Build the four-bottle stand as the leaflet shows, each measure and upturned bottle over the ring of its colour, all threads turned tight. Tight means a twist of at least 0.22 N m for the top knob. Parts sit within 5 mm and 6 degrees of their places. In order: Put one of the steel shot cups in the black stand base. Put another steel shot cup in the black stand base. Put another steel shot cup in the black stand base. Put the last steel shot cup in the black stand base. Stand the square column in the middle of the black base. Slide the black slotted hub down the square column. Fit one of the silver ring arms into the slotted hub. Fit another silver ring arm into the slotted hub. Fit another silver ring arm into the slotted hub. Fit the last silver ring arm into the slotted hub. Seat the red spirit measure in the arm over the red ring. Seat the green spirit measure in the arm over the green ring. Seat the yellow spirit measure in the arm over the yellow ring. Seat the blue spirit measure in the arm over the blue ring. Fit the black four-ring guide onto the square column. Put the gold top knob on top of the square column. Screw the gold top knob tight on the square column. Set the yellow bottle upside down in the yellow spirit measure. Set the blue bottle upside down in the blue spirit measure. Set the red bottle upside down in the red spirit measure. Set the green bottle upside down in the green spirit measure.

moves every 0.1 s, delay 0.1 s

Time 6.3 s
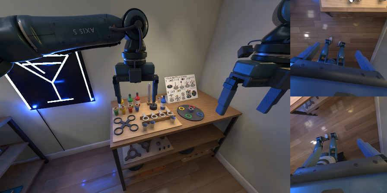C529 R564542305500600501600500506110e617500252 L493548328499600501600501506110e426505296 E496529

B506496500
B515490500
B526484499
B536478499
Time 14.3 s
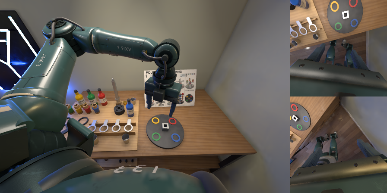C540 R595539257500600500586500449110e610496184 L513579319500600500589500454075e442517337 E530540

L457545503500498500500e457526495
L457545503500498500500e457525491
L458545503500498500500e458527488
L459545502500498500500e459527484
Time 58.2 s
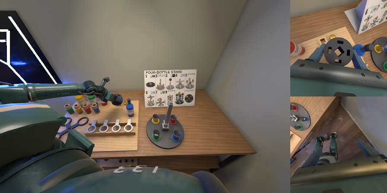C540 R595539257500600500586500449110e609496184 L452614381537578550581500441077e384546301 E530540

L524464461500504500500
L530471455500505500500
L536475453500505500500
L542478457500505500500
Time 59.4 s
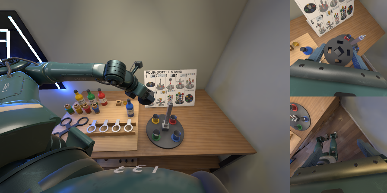C540 R595539257501600500586500449110e609496184 L506579347546578542568499427077e405538326 E530540

L558478496500505500500
L549485497501504500500
L536496497501503499500
L520506498
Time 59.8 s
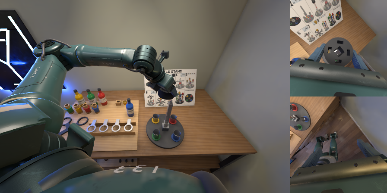C540 R595538257500600500586500449110e609496184 L529570346548578539563500422077e429529337 E530540

L506511499
L500508500
L499503500
hold
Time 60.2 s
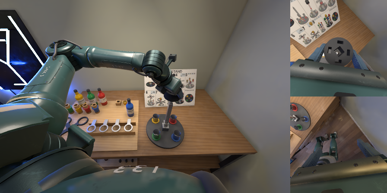C540 R595538257500600500586500449110e609496184 L535573345550578539562499422077e434530339 E530540

hold
L501501501500499500500
L502503501499498500500
L501503501499498500500
hold
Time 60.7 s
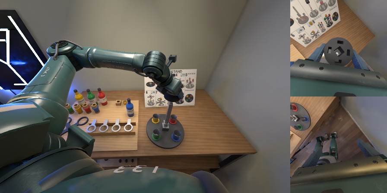C540 R595538257500600500586500449110e609496184 L535574345549578539563499422077e434531339 E530540

L500500500
hold
hold
L500504499
L500510498
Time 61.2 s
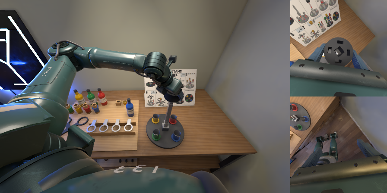C540 R595538257500600500586500449110e609496184 L535574346549578539564499423077e435531340 E530540

L500518498
L500522499
L500518500
L500511500
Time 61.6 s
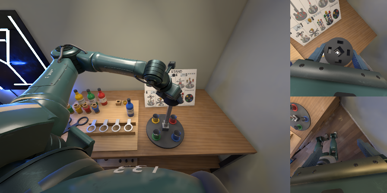C540 R595538257500600500586500449110e609496184 L535581345549578539564499423077e435534340 E530540

L500507500
L499508500
hold
L499509500
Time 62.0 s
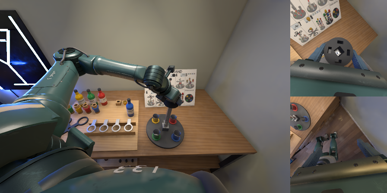C540 R595538257500600501586500449110e609496184 L536583346550577540564499423077e435536341 E530540

hold
hold
L499501500
L499495500
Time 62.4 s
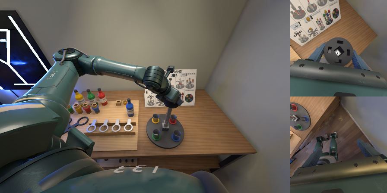C540 R595538257500600501586500449110e609496184 L536583346550577540564498423077e435536341 E530540

L500494501
L500495500
hold
hold
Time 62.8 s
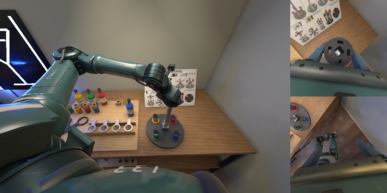C540 R595538257500600500586500449110e609496184 L535582345549578539564499423077e435535340 E530540

L500491500501500499500e498493499
L500482500502501498500
L500479500502501498500
L500482501502501499500
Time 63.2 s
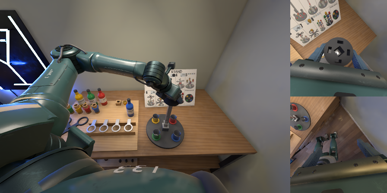C540 R595538257500600500586500449110e609496184 L535579345550577540563499423077e434533340 E530540

L500488501
hold
hold
hold
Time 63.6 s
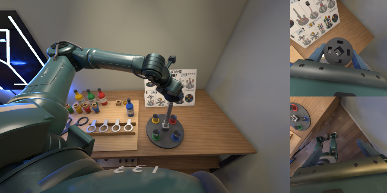C540 R595538257500600500586500449110e609496184 L535574345551576541563500422077e434531339 E530540

hold
L500519499
L499534499
L499528499
hold
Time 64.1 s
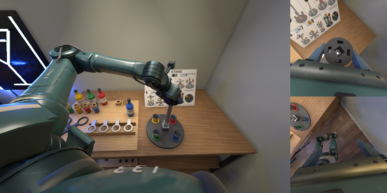C540 R595538257500600500586500449110e609496184 L535581345551576541563500422077e434535340 E530540

L500500499
hold
hold
L500501500
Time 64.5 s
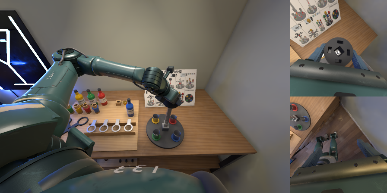C540 R595538257500600500586500449110e609496184 L535583345551576541563500422077e434536340 E530540

L500503500
L500505500
L500506500
L500504500
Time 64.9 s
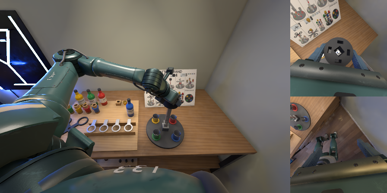C540 R595538257500600500586500449110e609496184 L535585345551575541563500422077e434537340 E530540

hold
L500500500
hold
L500502500
L500512500
L500526500
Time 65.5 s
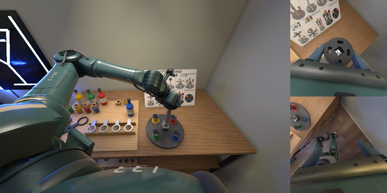C540 R595538257500600500586500449110e609496184 L535586345551576541563500422077e434538340 E530540

L500538499e503516502
L500543499
L500545499
L500545499
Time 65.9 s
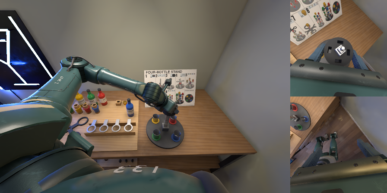C540 R595539257500600500586500449110e609496184 L535601345551575541563500422077e436544341 E530540

L500545500
L499543500
L500533500
L500522500499499500521
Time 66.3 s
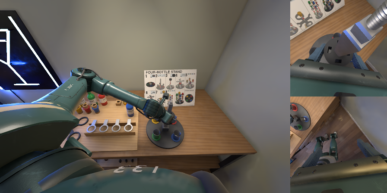C540 R595539257500600500586500449110e609496184 L535620345551575541562500422077e438555340 E530540

L500511500
L500504499500500500500
hold
L499499499
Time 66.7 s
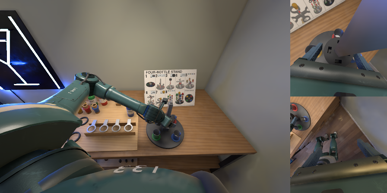C540 R595539257500600500586500449110e609496184 L536626345551575541563500422098e439559340 E530540

L494491496
L487482491
L477472485499498500500
L468469483498495502500e474480496
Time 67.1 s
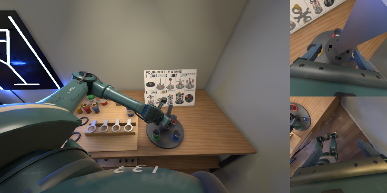C540 R595539257500600500586500449110e609496184 L533622343551575541563500422098e436557340 E530540

L455482491494487506500
L444500501490477510460
L438511507487472511460
L437513507486470510460
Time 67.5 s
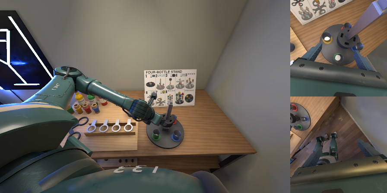C540 R595539257500600500586500449110e609496184 L515615340538582543576499435094e425551337 E530540

L438513506484470509460
L439513505483470507466
L441512505483471505500
L446512504485473503500
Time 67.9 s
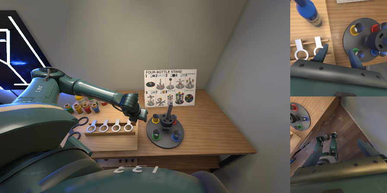C540 R595539257500600500586500449110e609496184 L489620342511594534596499472058e411549330 E530540

L462515504489481502500
L480517504494490501500
L493511503
L498504501
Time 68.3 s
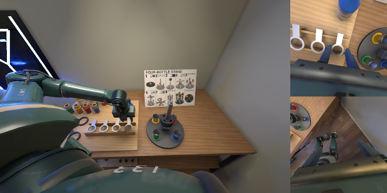C540 R595538257500600500586500449110e609496184 L473626344501598519600499500042e402549323 E530540

L500500500500500500500
hold
hold
L503511506500499501500
L505522511e515504512
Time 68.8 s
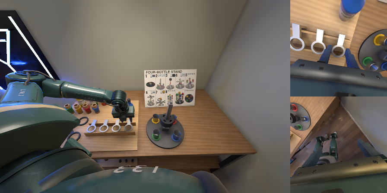C540 R595539257500600500586500449110e609496184 L472627344500598519600499501042e402549323 E530540

L504528511500499500500
L501525508501499500474
L499517503
hold
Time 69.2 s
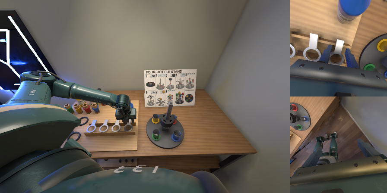C540 R595539257500600500586500449110e609496184 L473637348499598519600500503039e407551327 E530540

hold
hold
hold
L500498500500500500493
L500487500500500500504
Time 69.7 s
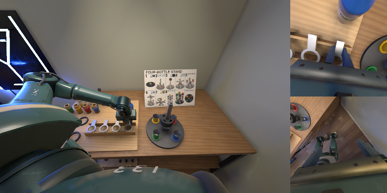C540 R595538257500600500586500449110e609496184 L473639348499598519600500503021e407552327 E530540

L502475501500499500500
L510466508500491500500
L519464515500480500500
L530465524499469500500
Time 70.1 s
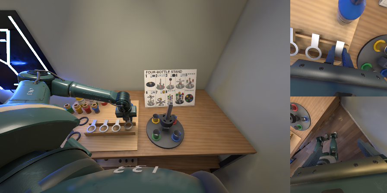C540 R595538257500600500586500449110e609496184 L475630350498598519600500508021e407549327 E530540

L537470529499462501500
L542471532500458501500e552493527
L543471530500457501500e554490523
L545469525500455500500
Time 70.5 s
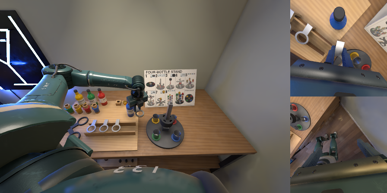C540 R595539257501600500586500449110e609496184 L489616360489598515583501556021e423548337 E530540

L547469518501453500500
L549468508501453500500
L551468498500452500500
L551469488500453500500
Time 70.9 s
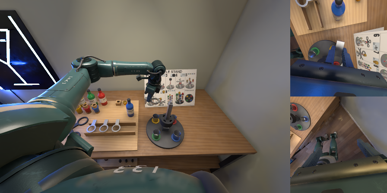C540 R595538257501600500586500449110e609496184 L509603367482598506531500595021e447544342 E530540

L549471480500455500500
L548472476500456500500
L547478474500458500500
L539502478500465501500
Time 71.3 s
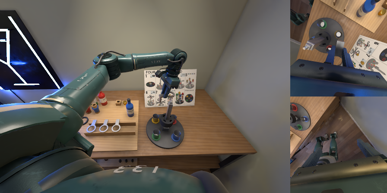C540 R595538257501600500586500449110e609496184 L530591360482598493466500594021e468540341 E530540

L528527484500475500500
L514541492500487500500
L505539498
L500529500
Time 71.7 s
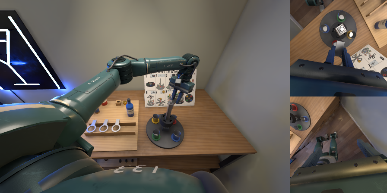C540 R595539257500600500586500449110e609496184 L542598353485598487434500575021e478544339 E530540

L499519500
L499509500
hold
hold
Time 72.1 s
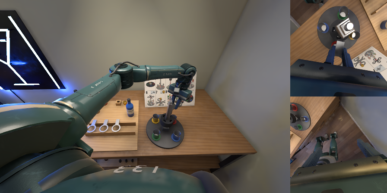C540 R595538257500600500586500449110e609496184 L542607353485598487433500575021e478549338 E530540

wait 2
L499499496
L497498491
hold
L499499497
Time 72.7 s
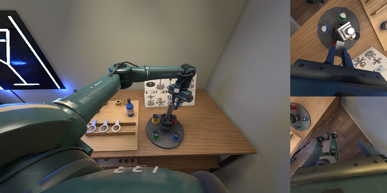C540 R595538257500600500586500449110e609496184 L542607351485598488433499575021e477548339 E530540

hold
hold
L501504500
L501507499
L501508499
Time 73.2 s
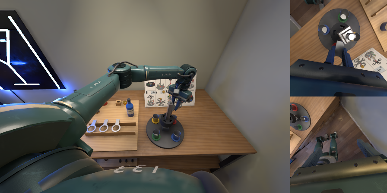C540 R595538257500600500586500449110e609496184 L541607350486598488433500575021e477549339 E530540

L500506500
L500507500
L500508500
L500506500
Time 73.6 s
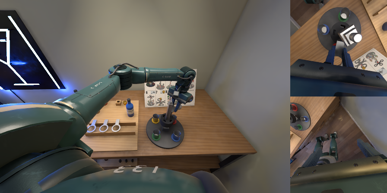C540 R595538257500600500586500449110e609496184 L542610350485598488433499575021e477550339 E530540

hold
hold
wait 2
L500510500
L500519500
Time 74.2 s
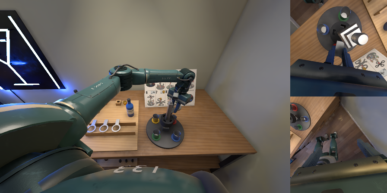C540 R595538257500600500586500449110e609496184 L542612350485598488433499575021e477551339 E530540

L500521500
L500516500500499500515
L500508500
L500503500
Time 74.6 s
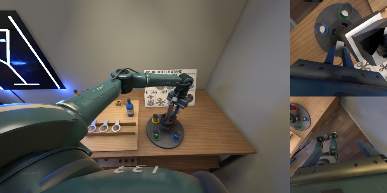C540 R595538257500600500586500449110e609496184 L542619350485598488433499574027e478554338 E530540

hold
L500498500
L501487501
L500474503500502500500
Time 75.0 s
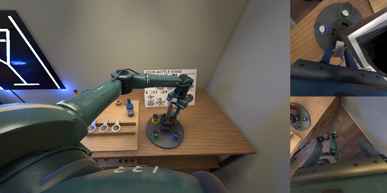C540 R595538257500600500586500449110e609496184 L542619350485598487433499574036e478555338 E530540

L490463509500509500500
L478462516500518500506
L463477523500528500500
L451496527499535501500
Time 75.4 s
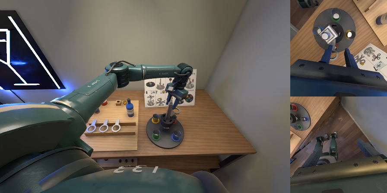C540 R595539257500600500586500449110e609496184 L536605355484598490447500585042e474548340 E530540

L444509527499539501500
L443512523500542501500
L442513513500543501500
L441514504500544501500
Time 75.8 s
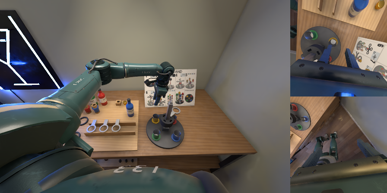C540 R595538257500600500586500449110e609496184 L513608366479598501502500600042e456547343 E530540

L442514493500543501500e437498490
L444514483500542501500e438497485
L447513476500540500500e438497479
L448513473501540500500
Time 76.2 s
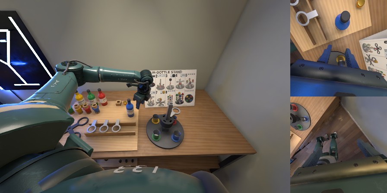C540 R595539257500600500586500449110e609496184 L489614362482598513559500580042e430546339 E530540

L450512473501539500500
L449513472501539501500
L450513473501538500500
L454513474501536500500
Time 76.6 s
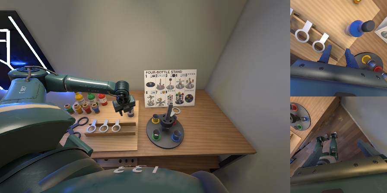C540 R595539257500600500586500449110e609496184 L467620351491597522593500536042e404546325 E530540

L466515482500527500500
L481516492500515500500
L493512499500506500500
hold
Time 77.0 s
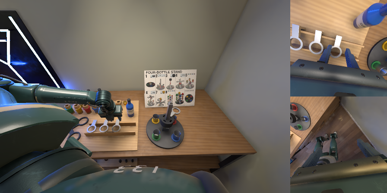C540 R595539257500600500586500449110e609496184 L455626345499597524600500503042e389545309 E530540

hold
hold
L498507503
L497515505
L498522506
